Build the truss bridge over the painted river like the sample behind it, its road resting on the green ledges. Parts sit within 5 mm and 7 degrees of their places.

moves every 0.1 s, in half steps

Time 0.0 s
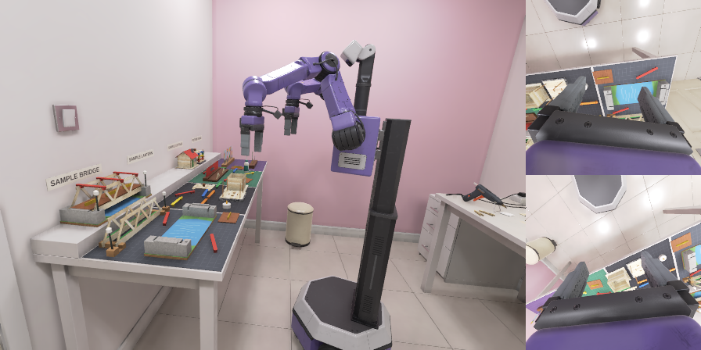C514 R532528561500600500460500408094e585466626 L488539475500600500460500408094e556456516

hold
B503500500
B511500500
B523500500
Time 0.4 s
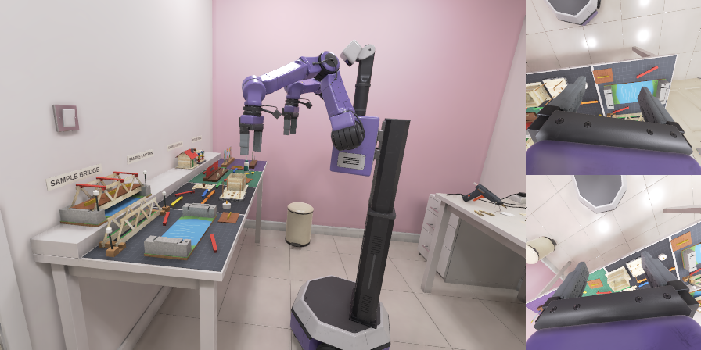C514 R530527561499600500460500408094e584466626 L486538476499600500460500408094e554456516

B534500500
B544500500
B553500500
B560500500
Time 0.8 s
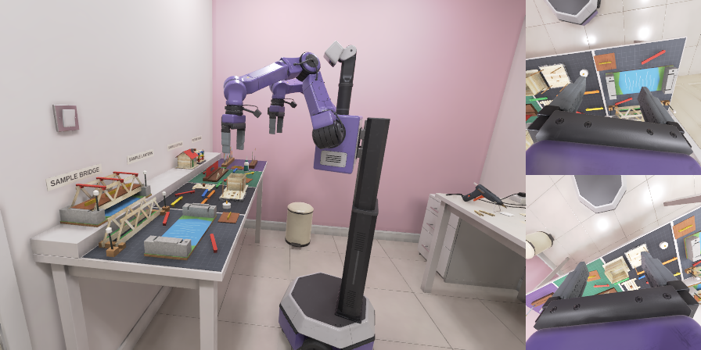C514 R511527570500600500460500408094e568466633 L467539484500600500460500408094e538456524

B564500500
B567500500
B568500500
B567500500
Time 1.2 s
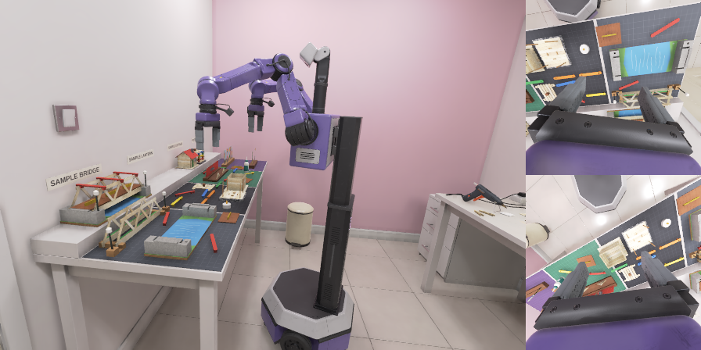C514 R485528581500600500460500408094e542466645 L441539496500600500460500408094e513456535

R500500500 L500500500 B564500500
B559500501
B552500501
B543500500
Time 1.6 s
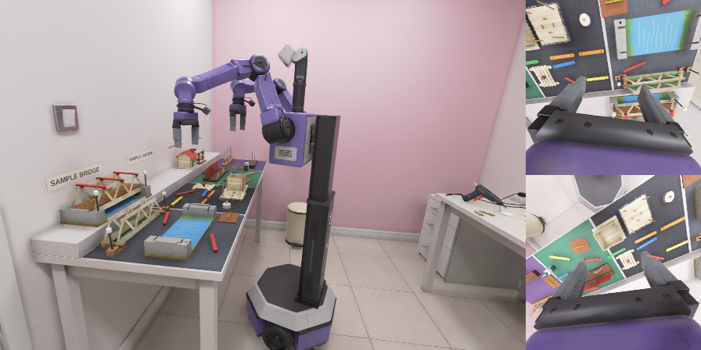C514 R462528591500600500460500408094e518466655 L419539506500600500460500408094e489456545

B534500500
B523500500
B511500500
hold
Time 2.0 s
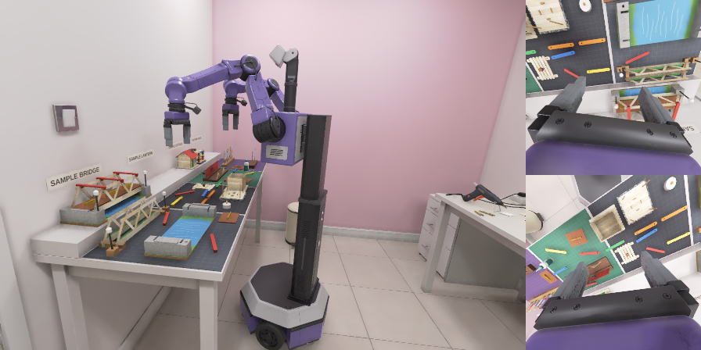C514 R455528595500600500460500408094e509466659 L411539509500600500460500408094e480456549

hold
R505508519500512500460 B500500500
R500520547500526500460
R497536583498546501460
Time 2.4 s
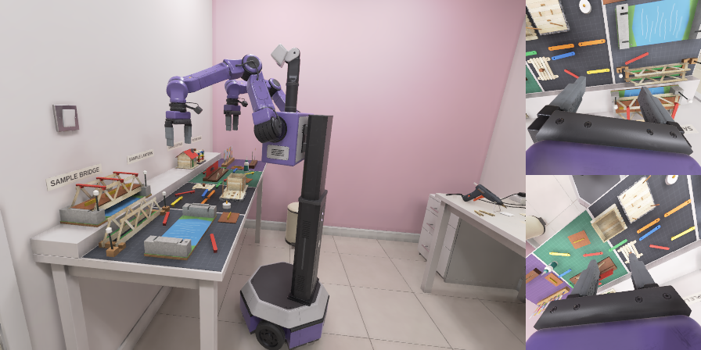C514 R456530598500600500452500412051e510466661 L412539508500600500460500408094e480456549

R499544605500558503463
R505550618500566503500
R507550620500568503500
R505552621500570503500e548514564
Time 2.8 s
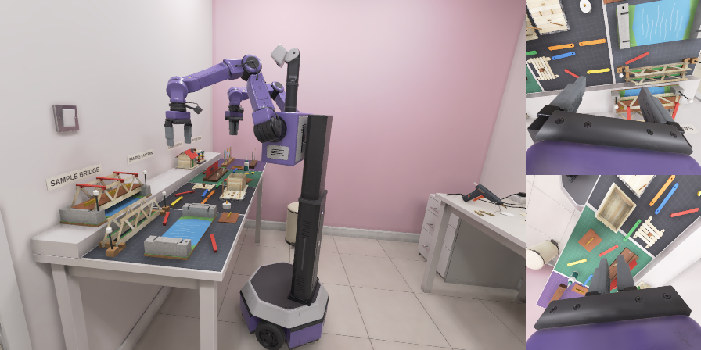C514 R456538619498600499422498438017e516469674 L412538509500600500460500408094e480456549

R502552621501570502500
R501552622501570502500
R502552621500570503500
R504552622500570503500
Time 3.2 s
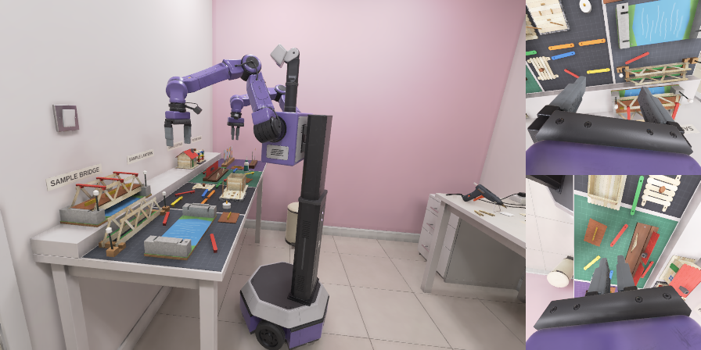C514 R456547640496600500403497476017e524472685 L411539509500600500460500408094e480455549

R505552621498568501500
R504552622498568501500
R502552621497568503500
R502552621498570504500
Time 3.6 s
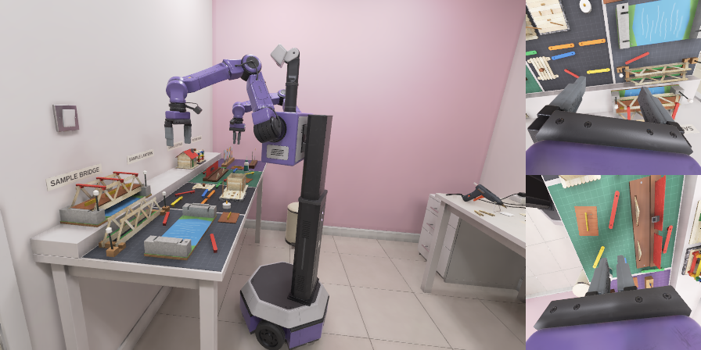C514 R457557661495600500402496517017e532478693 L412539509500600500460500408094e480455549

R504552622498570504500
R502552624500570503500
R502552624498570501500e525530523
R501552622497570503500
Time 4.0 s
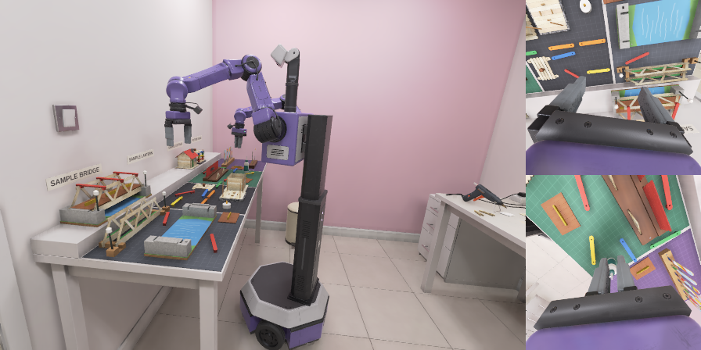C514 R457566682494600500417495556017e538484699 L412539509500600500460500408094e480456549

R501552622497570503500
R501552622497568503500
R502550624497568503500
R502546624497568503500
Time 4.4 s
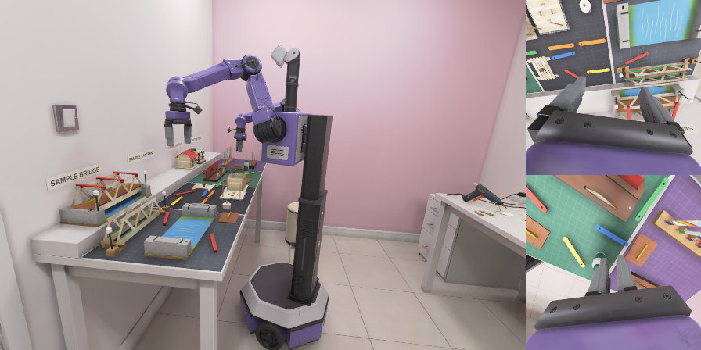C514 R457575704493600500447496585017e540491703 L412539509500600500460500408094e480456549

R502542621497568503500
R503552612495568504500
R501564598495564504500
R501580572495560504500
